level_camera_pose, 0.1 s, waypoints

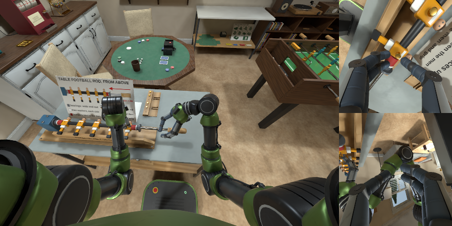R -30 507 246, -66 56 -51, 53 -15 -84, 19, tips 0 -19 145, 12 18 146, -12 18 147. L -252 620 360, 4 100 -7, -43 8 90, 20, tips 0 19 145, 12 -18 146, -12 -18 147. Base. Camera 1543, 0 82 57, 100 0 0
R493627312434556449553485416019t500500500i500500500m500500500 L437655340504600493457508590020t500500500i500500500m500500500 B500500500

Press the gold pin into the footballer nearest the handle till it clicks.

R493627312434556449553485416020 L438658336503600493456508590020t500499500i500499500
